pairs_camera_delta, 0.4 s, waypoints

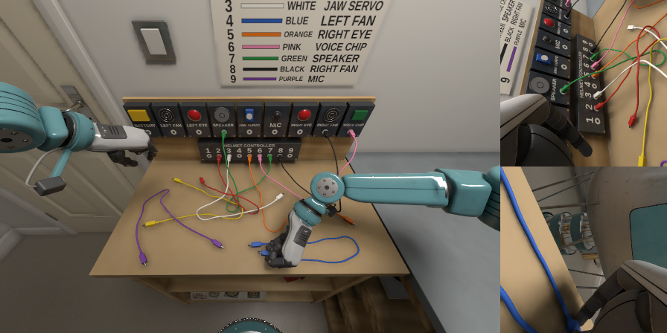R 51 223 451, -57 48 66, -19 71 -68, 1, tips 15 36 125, 15 60 126, 6 43 74. L -268 -17 432, -24 38 89, -81 42 -40, 11, tips 15 -28 124, 15 -65 126, 7 -43 74. Base. Head 0 46. Camera 494, 0 -70 -72

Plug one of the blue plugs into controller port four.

R: position x=+0 y=+0 z=+0 grip=-1 thumb thumb_x=+3 thumb_y=+27 thumb_z=-12 index index_x=+5 index_y=-26 index_z=-12 middle middle_x=+0 middle_y=+0 middle_z=-3 | L: grip=-1 thumb thumb_x=+0 thumb_y=-1 thumb_z=+1 index index_x=+0 index_y=+0 index_z=+0 middle middle_x=+0 middle_y=+0 middle_z=+0 | head pan=+0.1 tilt=+0.0
